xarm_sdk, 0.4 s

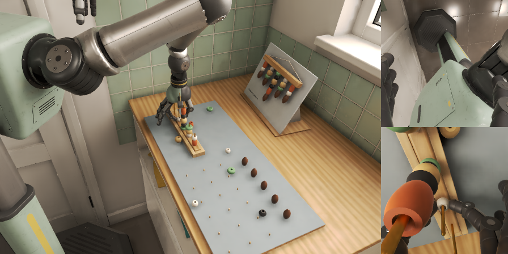R 419 -354 54, -1 3 -100, -50 86 3, 13, tips 0 -18 145, 23 78 145, 0 12 146, -23 79 145. L 226 -169 481, -22 3 -98, -82 -55 16, 126, tips 0 76 145, 23 -74 147, 0 -74 147, -23 -74 147. Camera -411 -705 728, 73 27 -63, 35 -94 1
right.set_servo_cartesian([419.4, -353.6, 53.9, 178.3, 0.0, -149.8])
right.set_gripper_position(84)
right.move_thumb(0.0, -17.8, 144.7)
right.move_index(23.0, 77.5, 145.2)
right.move_middle(0.0, 12.4, 146.2)
right.move_ring(-23.0, 78.7, 144.9)
left.set_servo_cartesian([225.6, -168.9, 480.9, 170.5, 8.2, -57.6])
left.set_gripper_position(850)
left.move_thumb(0.0, 75.7, 144.9)
left.move_index(23.0, -74.1, 146.5)
left.move_middle(0.0, -74.1, 146.5)
left.move_ring(-23.0, -74.1, 146.5)

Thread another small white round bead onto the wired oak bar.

right.set_servo_cartesian([419.9, -352.6, 52.4, 178.2, 0.1, -149.8])
right.set_gripper_position(94)
right.move_thumb(0.0, -18.8, 144.7)
right.move_index(23.0, 78.3, 144.7)
right.move_middle(0.0, 13.5, 146.3)
right.move_ring(-23.0, 78.2, 144.9)
left.set_servo_cartesian([226.5, -168.7, 480.7, 170.4, 8.2, -57.6])
